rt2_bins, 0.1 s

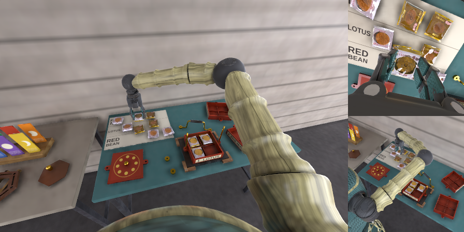R 809 101 134, 1 0 -100, 8 -100 0, 51. Base. Head -10 41. Camera 133 -15 695, 74 -13 -66, -17 -98 0

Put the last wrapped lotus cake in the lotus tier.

0 123 109 130 128 128 128 142 128 128 128 128 128
